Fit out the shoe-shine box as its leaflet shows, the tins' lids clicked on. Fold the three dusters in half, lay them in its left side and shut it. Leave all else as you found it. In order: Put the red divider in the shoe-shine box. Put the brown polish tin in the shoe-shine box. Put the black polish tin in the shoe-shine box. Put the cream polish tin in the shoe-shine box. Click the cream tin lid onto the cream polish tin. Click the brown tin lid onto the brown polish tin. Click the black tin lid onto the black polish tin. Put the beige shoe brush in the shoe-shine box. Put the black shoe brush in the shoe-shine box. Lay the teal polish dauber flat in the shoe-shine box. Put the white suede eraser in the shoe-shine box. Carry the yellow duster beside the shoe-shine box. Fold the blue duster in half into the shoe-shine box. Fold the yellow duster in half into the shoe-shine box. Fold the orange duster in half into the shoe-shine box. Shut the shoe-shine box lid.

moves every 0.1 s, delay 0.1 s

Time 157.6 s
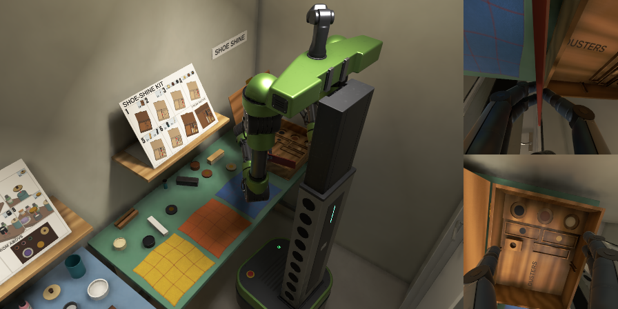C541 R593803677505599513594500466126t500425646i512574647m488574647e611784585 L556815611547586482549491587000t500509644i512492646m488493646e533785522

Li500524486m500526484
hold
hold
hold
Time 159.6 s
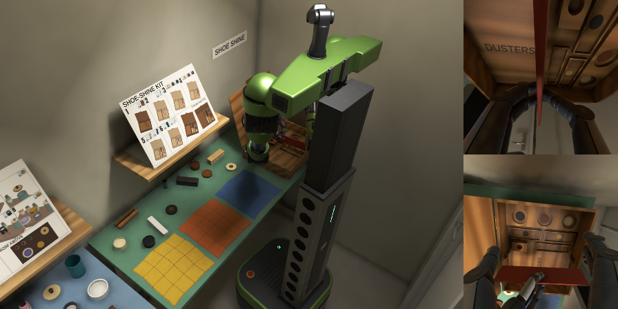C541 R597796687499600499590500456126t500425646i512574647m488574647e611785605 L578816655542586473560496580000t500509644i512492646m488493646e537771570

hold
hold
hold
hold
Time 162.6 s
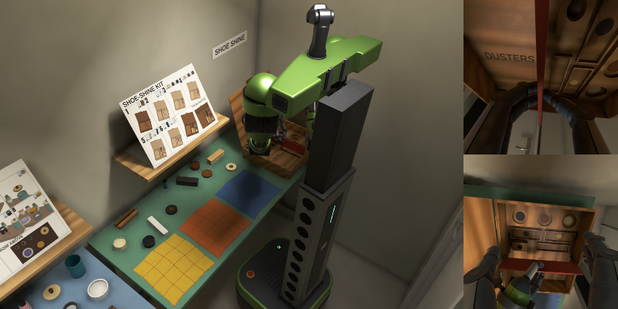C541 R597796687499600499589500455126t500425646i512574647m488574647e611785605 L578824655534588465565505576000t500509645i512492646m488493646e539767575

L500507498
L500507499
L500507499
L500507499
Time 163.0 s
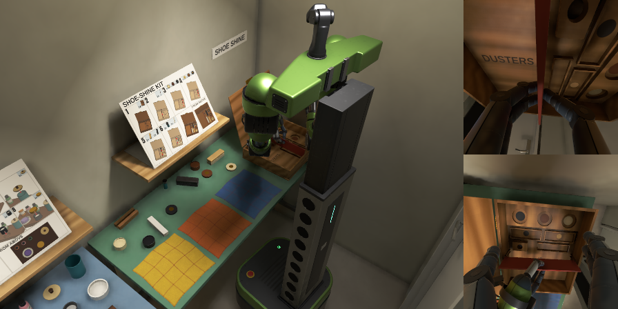C541 R597796687499600499589500455126t500425646i512574647m488574647e611785605 L578826655533588466565505576000t500509645i512492646m488493646e539767575

L500506498
hold
L500501499
hold
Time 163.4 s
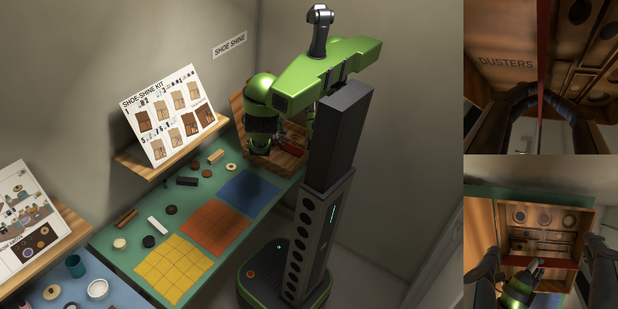C541 R597796687499600499589500455126t500425646i512574647m488574647e611785605 L578828655533588466565505576000t500509645i512492646m488493646e539767575

hold
hold
L500501499
L500503498
L500506498
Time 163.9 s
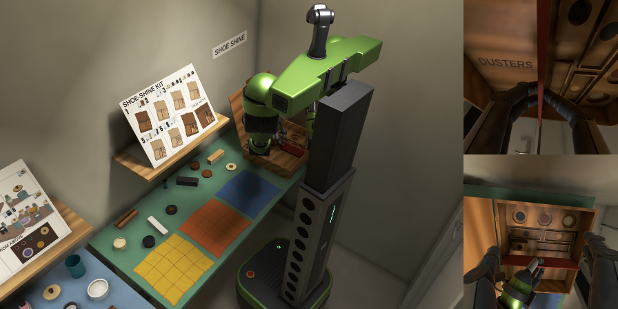C541 R597796687499600499589500455126t500425646i512574647m488574647e611785605 L578829655534588466565505576000t500509645i512492646m488493646e539767575

L500508498
L500510499
L500510499
L500510499
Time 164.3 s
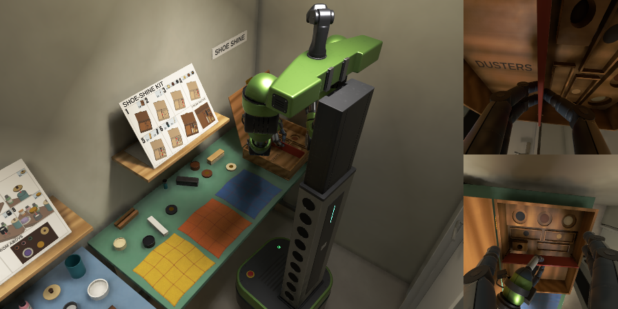C541 R597796687499600499589500455126t500425646i512574647m488574647e611785605 L578832655533588466565505576000t500509645i512492646m488493646e539767576

L500509498
L500509498
L500508498
L500507499
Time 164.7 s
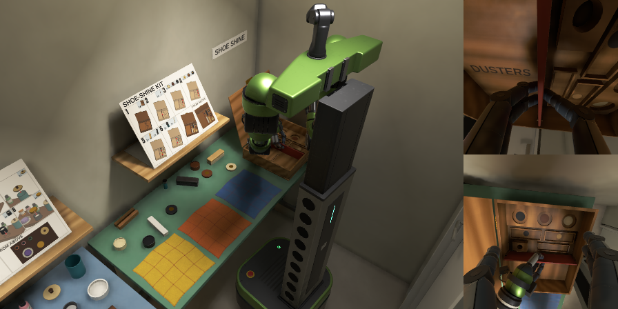C541 R597796687499600499589500455126t500425646i512574647m488574647e611785605 L578835655534588466565505576000t500509645i512492646m488493646e539766577

L500505499
hold
hold
L499504498
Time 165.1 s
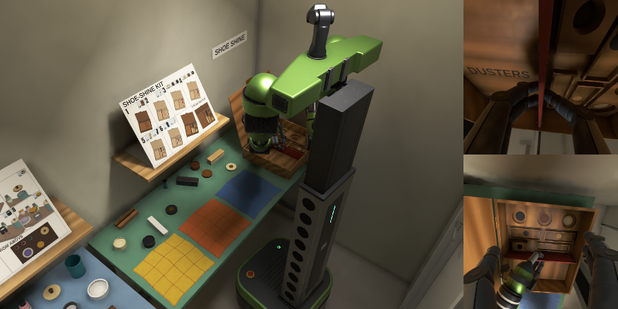C541 R597796686499600499589500455126t500425646i512574647m488574647e611785605 L578836655534588466565504576000t500509645i512492646m488494645e539766577

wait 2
L499502498t500482492i500518490m500519489
L499500498t500494498i500507497m500507497
Lt500501500i500499500m500499500
Lt500502500i500498500m500498500
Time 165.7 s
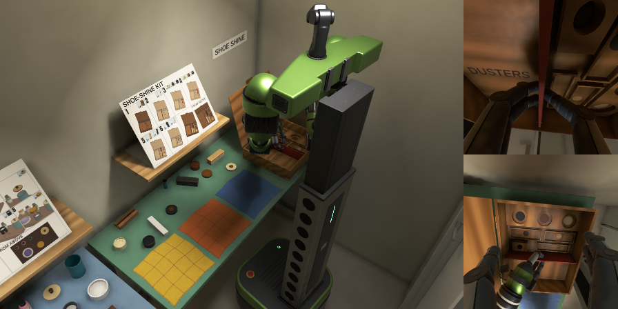C541 R597796687499600499589500455126t500425646i512574647m488574647e611785605 L578836655534588466565504576002t500511645i512491646m488493645e539766577

Lt500503500i500497500m500497500
Lt500503500i500496500m500496500
R500499498 Lt500511500i500489500m500488500
Lt500509500m500489501
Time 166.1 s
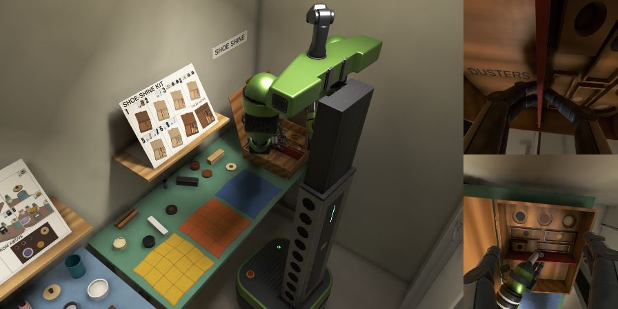C541 R597796687499600499589500455126t500425646i512574647m488574647e611785605 L578836655534588466565504576012t500516645i512486646m488487646e539766577

Lt500507500
Lm500496501
Rt500508500i500492500m500492500 L500493499500500499500
Rt500512500i500488500m500488500 L501481499
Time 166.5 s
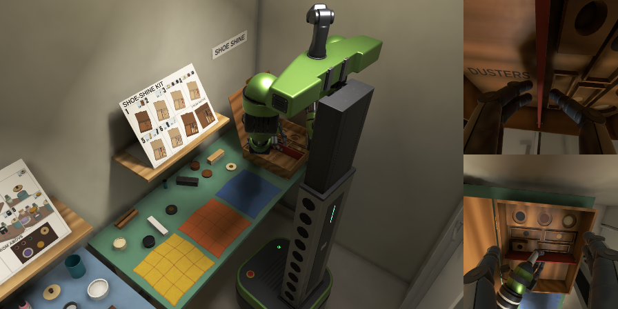C541 R597796687499600499589500455126t500427646i512572647m488572647e611785605 L578836655534588466565504576027t500523645i512479646m488479647e539766577

R500499498t500511500i500489500m500489500 L499467496501500500500m500499500
Rt500510499i500490499m500490499 L496456490502499502500
Rt500511500i500489500m500489500 L489454478506497506500
Rt500511500i500489500m500489500 L481461465509494509500
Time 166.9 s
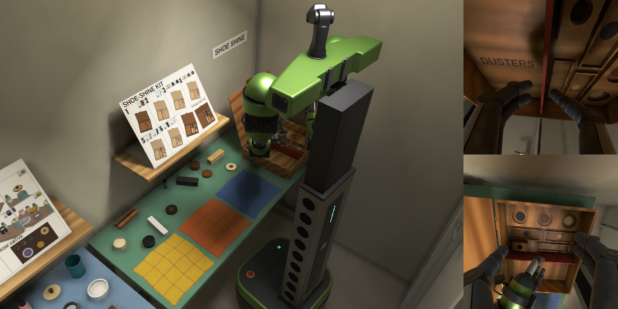C541 R597796687499600499589500455098t500442646i512556647m488556647e611785605 L577823653532589469564503577027t500523645i512479646m488478647e539770570

Ri500496500m500496500 L473472454512493512500
Rt500508500i500494500m500494500 L467482449513492513500
Rt500502500i500498500m500498500 L462489450511491512500
Rt500503500i500496500m500496500 L457494453507489511500
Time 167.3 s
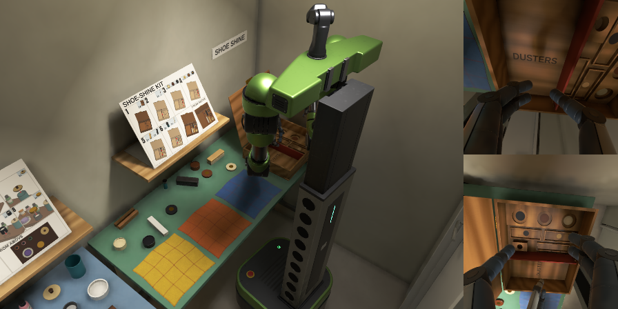C541 R597796686499600499589500455081t500451646i512549647m488549647e611785605 L566816638522597485556500583028t500523645i512479646m488478647e536781548

Rt500509500i500493500m500493500 L453498457504487509500
Rt500521497i500485499m500485499 L449500461502486508500
Rt500503500i500497500m500497500 L447501462502486507500
Rt500493500i500504500m500504500 L446500464502487507500
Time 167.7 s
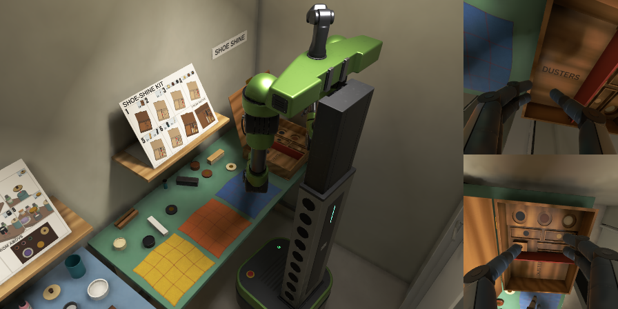C541 R597796687499600499589500455057t500465645i512539646m488539646e611785605 L550815624514599492542501591028t500523645i512479646m488478647e534784530

Ri500507500m500507500 L446500464502488507500
L446500464502488506500
R500500498 L446500464501488506500
R500502498501499500500 L447500464501488506500
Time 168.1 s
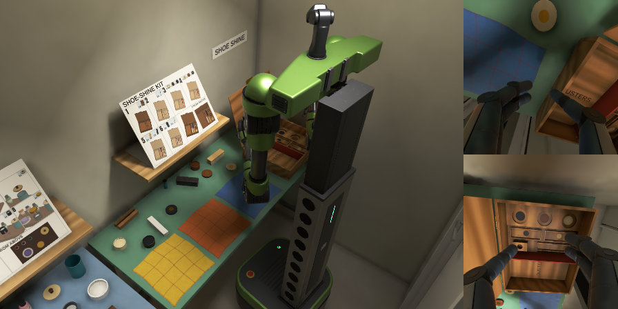C541 R597796686499600499589500455075t500454645i512546646m488546646e611785605 L531815612508600496529501596028t500523645i512479646m488478647e534785516

R501505497502498499500 L448500464501488507500
R502508495502497499500 L448501463502488507500
R502509494503496499500 L449501461502488507500
R502510493503496499500 L450501459502488506500
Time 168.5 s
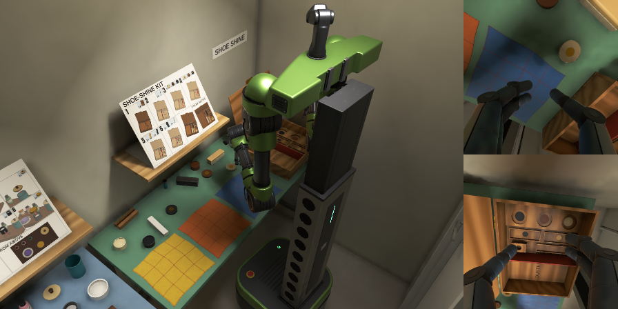C541 R598798686500600501591500458076t500453645i512546646m488546646e611785602 L514815600502600499515501599028t500523645i512479646m488478647e540783505

R502510494503496499500 L452500457501488506500
R502510494503496499500 L454500455500488504500
R502510494503496499500 L455500454500487503500
R502510494503496499500 L455500453499487502500
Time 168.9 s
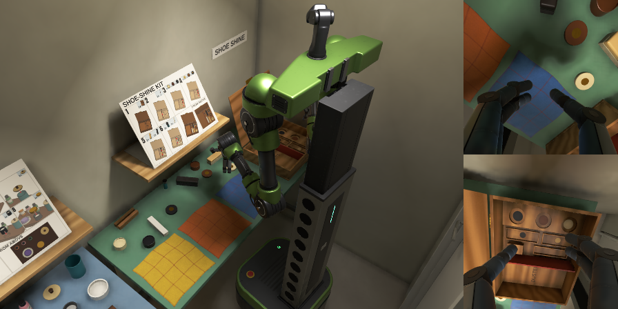C541 R598802684501600504593501462076t500453645i512546646m488546646e610785598 L498815585497600500500500600028t500523645i512479646m488478647e549781500

R502510494503496499500 L455500454499487501500
R502510494504496499500 L455500453499487501500
R502510494504496499500 L456500453499487501500
R502510494503496499500 L456500453499487501500
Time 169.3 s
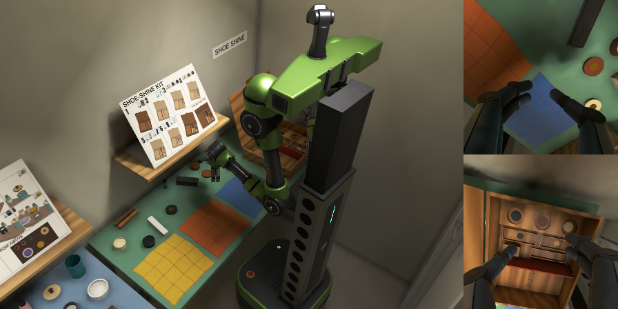C541 R599806682502600508594501467076t500453645i512546646m488546646e610785593 L483815569497600499485500599028t500523645i512479646m488478647e556781505

R502510494503496499500 L456500453499487502500
R502511494503497499500 L456500452499486502500
R502511494503497499500 L457500451499486501500
R502510495503496499500 L458499450499486501500
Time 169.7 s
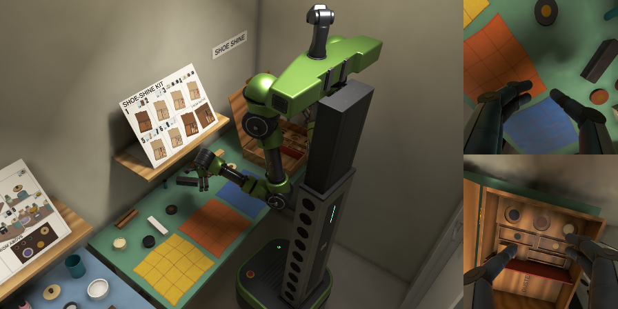C541 R599809681503599512596501471076t500453645i512546646m488546646e610784588 L469815553496600499469500595028t500523645i512479646m488478647e556782514

R502510495503496499500 L462499447499486501500
R502510495503496498500 L468499444499485501500
R503510494503496498500 L476499441500485500500
R503510494504496499500 L482499438500486500500
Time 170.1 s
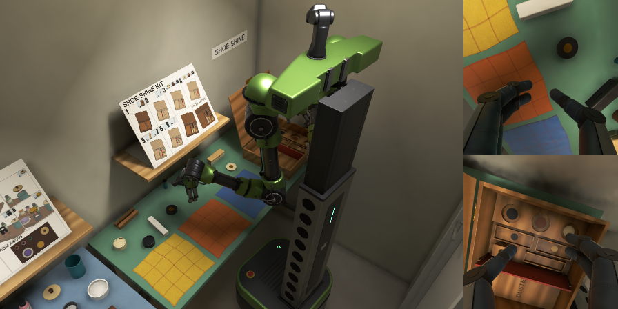C541 R600813679504599515597500475076t500453645i512546646m488546646e609783584 L457814535496600498454500589028t500523645i512479646m488478647e551783521

R503510494503496499500 L487499438499487500500
R502510494503497499500 L492499442499488500500
R502508495502497499500 L495499450499489500500
R502506497502498500500 L498500460499492500500
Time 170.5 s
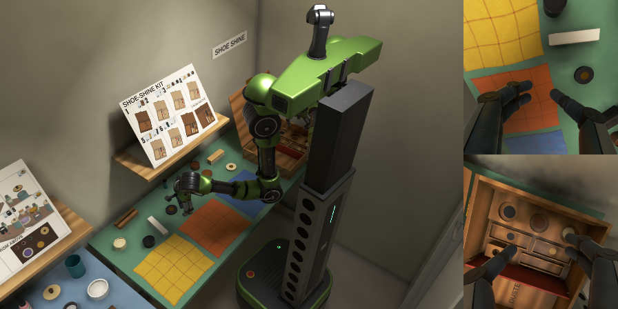C541 R601816677504598519598500479076t500453645i512546646m488546646e609783580 L454814516496600498441500581028t500523645i512479646m488478647e546784524

R501504498 L498500473499494500500
R501502499501499500500 L499499485
L500499494
hold
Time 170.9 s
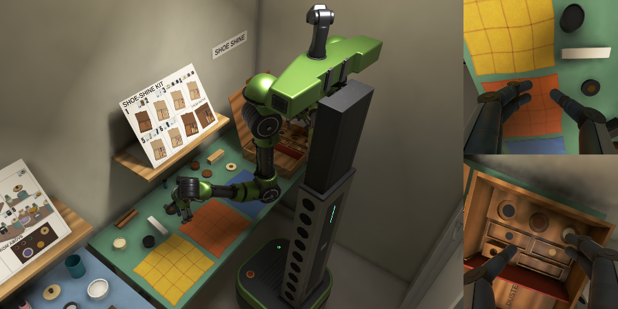C541 R601817677504598520598500481076t500453645i512546646m488546646e609782579 L454814509497600497437500578028t500523645i512479646m488478647e544784525

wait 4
L501500500
R501500500 L501500501
hold
hold
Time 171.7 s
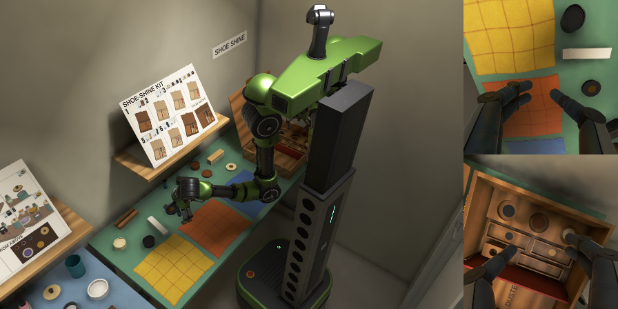C541 R601817677504598520598500481076t500453645i512546646m488546646e609782579 L454814509497600496437501578028t500523645i512479646m488478647e544784525

hold
hold
B500505502
B501515505
B502526509
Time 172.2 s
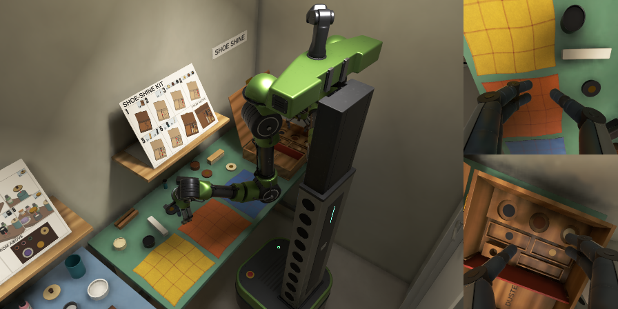C541 R599818676503598520598500482076t500453645i512546646m488546646e607782577 L453814507496600496437501577028t500523645i512479646m488478647e543784523

B502536512
B502546516
B502554519
B503560521
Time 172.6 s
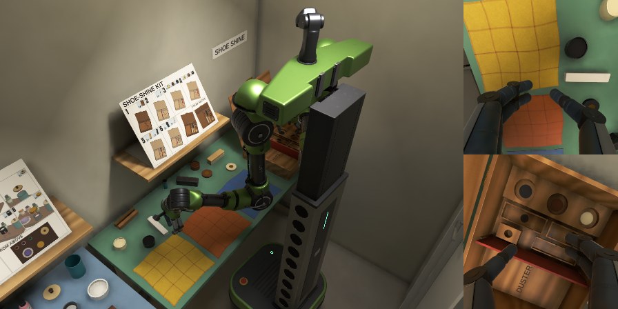C541 R580817664503598520599500486076t500453645i512546646m488546646e593782566 L442814489497600496433501575028t500523645i512479646m488478647e531784509

B503564522
B503567524
B502568524
B502567524
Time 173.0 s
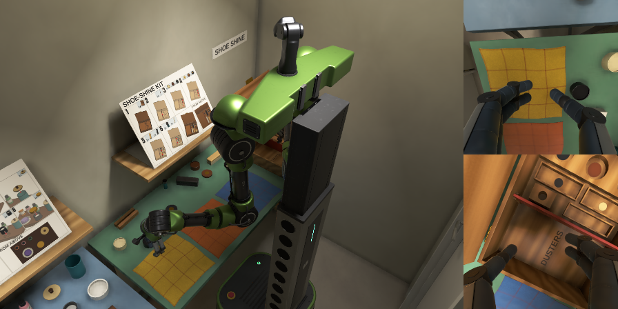C541 R553817645501598520600500493076t500453645i512546646m488546646e572782548 L426814460497600496429501570028t500523645i512479646m488478647e514784486

B502564522
B503560521
B503553519
B502545516
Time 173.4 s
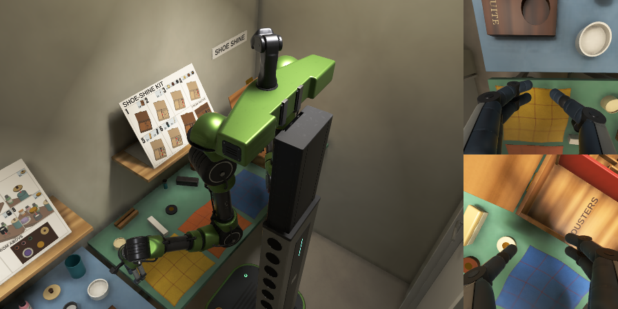C541 R529817624500598521600500499076t500453645i512546646m488546646e554782529 L413815433498600496425501566028t500523645i512479646m488478647e500784465

B501535512
L503498502 B501526509
B501514505
hold
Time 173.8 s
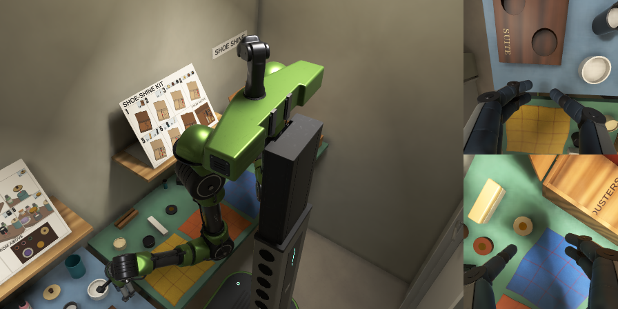C541 R518817615500598521600500501076t500453645i512546646m488546646e546782521 L409814420498600496423501563028t500523645i512479646m488478647e494784454

hold
hold
hold
hold
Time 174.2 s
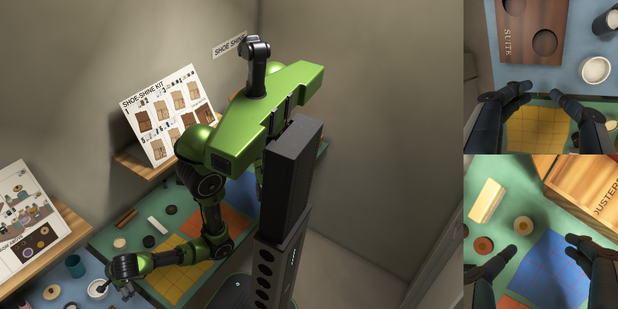C541 R519818616500598520600500501076t500453645i512546646m488546646e546782521 L409814421497600496423501564028t500523645i512479646m488478647e494784454

hold
hold
hold
hold
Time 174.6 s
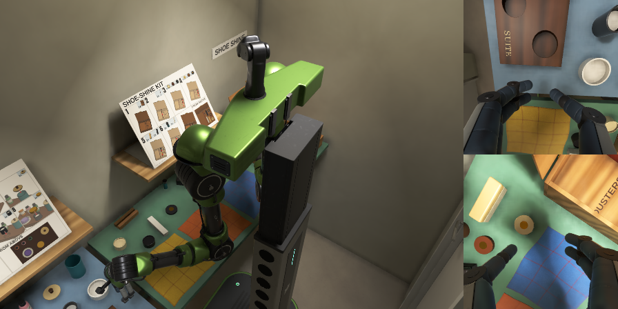C541 R519817615500598521600500501076t500453645i512546646m488546646e546782521 L409814421498600496423501564028t500523645i512479646m488478647e494784454

hold
R501504500e500505500 L501504500e500505500
R500512499e500512500 L500512499e500512500
R500520499e500520500 L500521499e500520500
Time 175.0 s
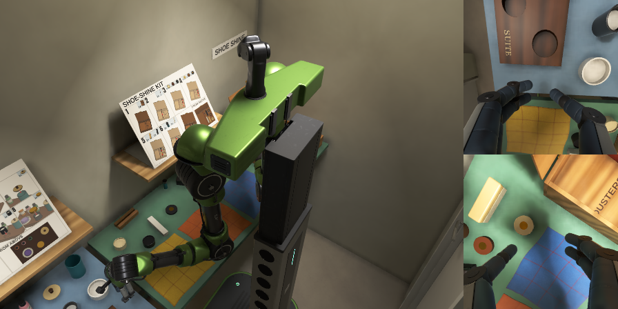C541 R519819615500598521600500501076t500453645i512546646m488546646e546784520 L409816421497600496423501564028t500523645i512479646m488478647e494785454

R500524499e500525500 L501524500e500525500
R501520500e500522500 L501520500e500522500
R501512500e500514500 L501512500e500514500
hold
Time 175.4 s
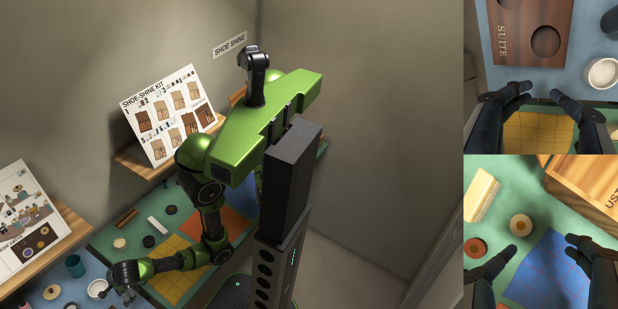C541 R519826615500598521600500501076t500453645i512546646m488546646e546791520 L409823421498600496423501564028t500523645i512479646m488478647e494793454

hold
hold
R496502498501497500500
R490503495503493501500
R481506493505487502500
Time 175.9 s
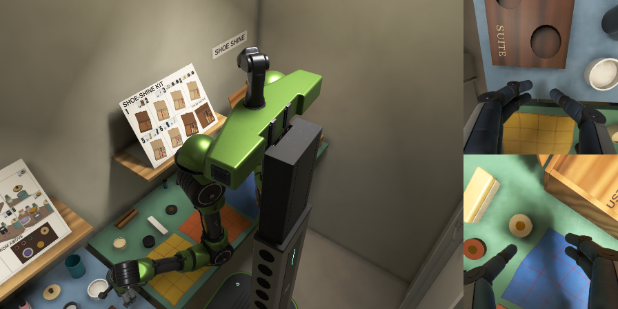C541 R518826615499598521600500503076t500453645i512546646m488546646e546791520 L409823421497600496423501564028t500523645i512479646m488478647e494793454

R475507491506484502500
R472508490507482503500
R470508490507481503500
R469509492507481503500
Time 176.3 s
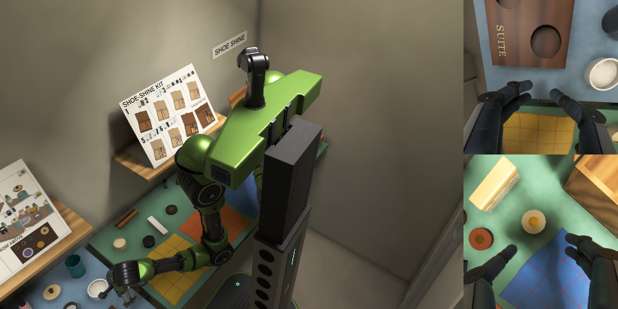C541 R509829612493596527598501521076t500453645i512546646m488546646e549790517 L409823421498600496423501564028t500523645i512479646m488478647e494793454

R468509493507480503500
R467509495507481503500
R466509496507481503500
R464509498507481503500
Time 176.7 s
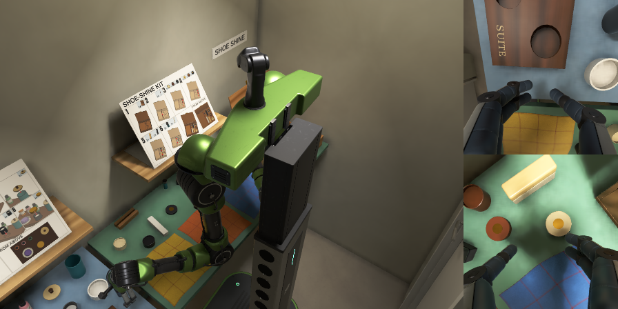C541 R498832610483593533590501543076t500453645i512546646m488546646e552790519 L409823421498600496423501564028t500523645i512479646m488478647e494793454

R463509499507480502500
R460509503504480501500
R459509505501480500500
R459508508498482500500
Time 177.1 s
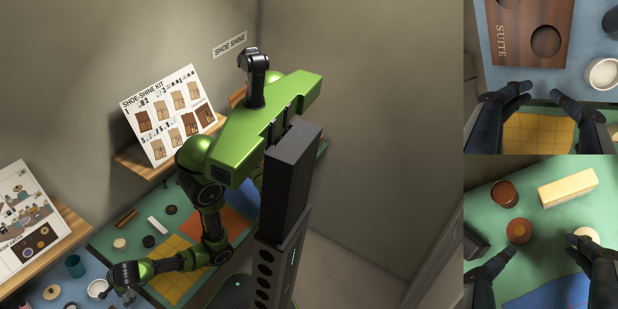C541 R485835610474590534578499562076t500453645i512546646m488546646e551792527 L409823421497600496423501564028t500523645i512479646m488478647e494793454

R463506509498485499500
R470504509498488499500
R478503508499491500500
R488501505
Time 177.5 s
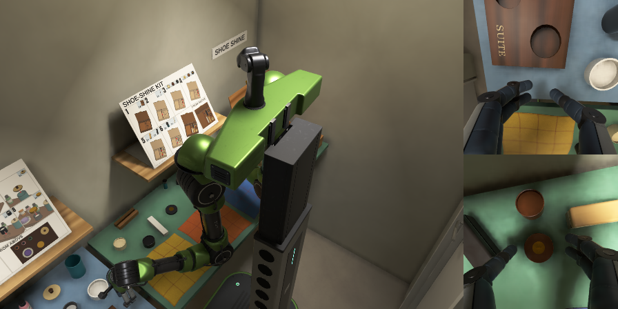C541 R472837613470591527566499575076t500453645i512546646m488546646e546794539 L409823421498600496423501564028t500523645i512479646m488478647e494793454

R495500502
hold
R500500499500500500500
hold
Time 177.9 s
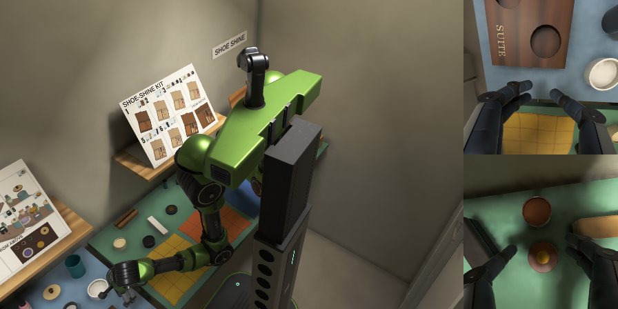C541 R470837614469591526564500577076t500453645i512546646m488546646e545794540 L409823421497600496423501564028t500523645i512479646m488478647e494793454

hold
R496501504499499499500
R491502508498499498500
R484504513497498496500
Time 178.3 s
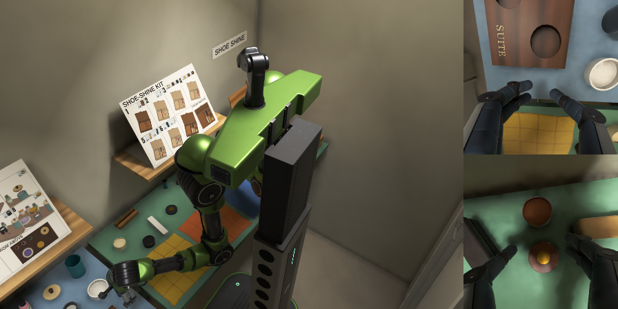C541 R469838614469592525563500577076t500453645i512546646m488546646e543794542 L409823421498600496423501564028t500523645i512479646m488478647e494793454

R479506517496498494500t500503500i500497500m500497500 L501499500
R476507519495498493500t500505500i500496500m500496500
R475507520494498493500t500503500
R480505516495499494500t500505500i500496500m500496500
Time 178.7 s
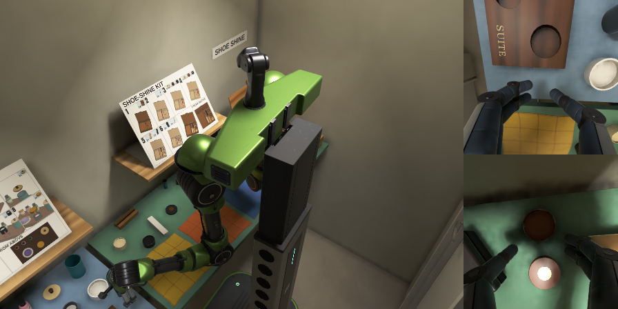C541 R462840620475595520562499579070t500457645i512543646m488543646e535792554 L409823421498600496423501564028t500523645i512479646m488478647e494793454

R485503511496500496500t500513498i500490499m500490499
R493501505t500504500i500497500m500497500
R497500502499500499500t500497500i500501500m500501500
Rt500493501
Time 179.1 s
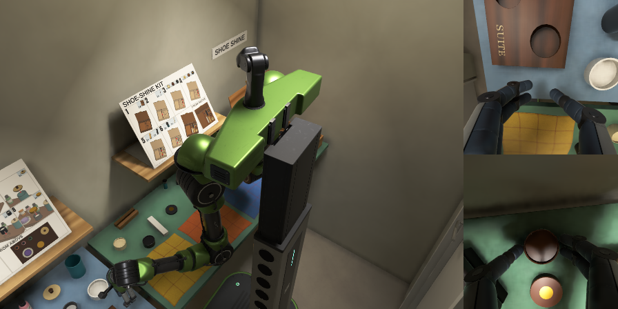C541 R457842623480597516561500579056t500464645i512537646m488537646e531791559 L409823421498600496423501564028t500523645i512479646m488478647e494793454

hold
hold
hold
R501499500t500505500i500495500m500495500
hold
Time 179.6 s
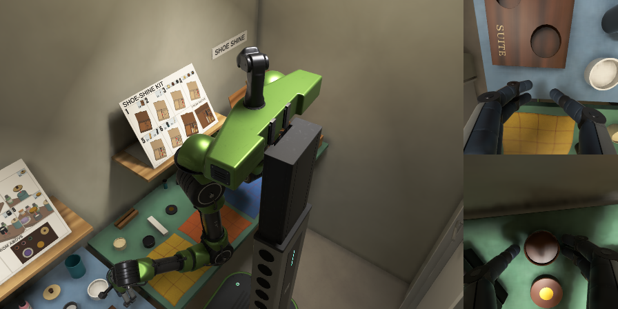C541 R457842623480597515561500579064t500459646i512540646m488540646e530791559 L409823421498600496423501564028t500523645i512479646m488478647e494793454

Rt500505500i500495500m500495500
Rt500505500i500495500m500495500
Rt500505500i500495500m500495500
Rt500505500i500495500m500495500
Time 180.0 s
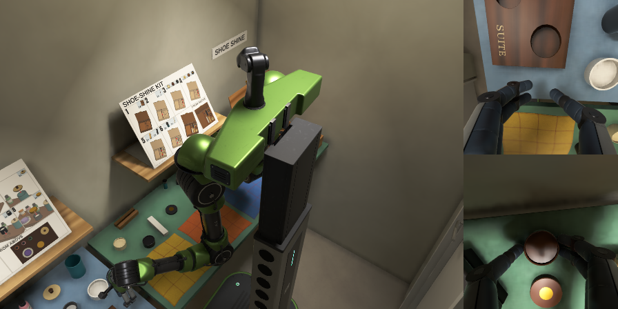C541 R457842623480597515561500579051t500466646i512533646m488533646e530791559 L409823421498600496423501564028t500523645i512479646m488478647e494793454

Rt500505500i500495500m500495500
Rt500503499i500499500m500499500
Rt500508498i500495499m500495499
Rt500513497i500491498m500491498
Rt500513497i500490498m500490498
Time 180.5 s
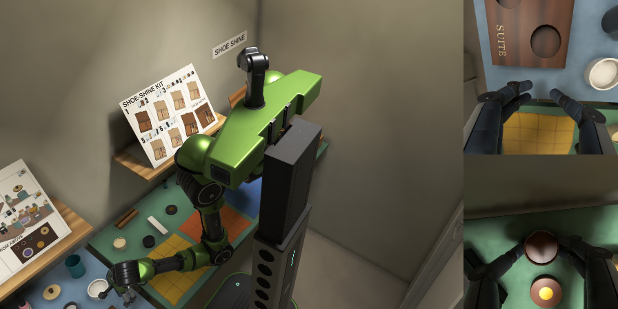C541 R457842623480597515561500579046t500468645i512532646m488532646e530791559 L409823421498600496423501564028t500523645i512479646m488478647e494793454

Rt500513497i500489498m500489498
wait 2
R505495496503500503500
R511490492505501506500
R523489484507505508500
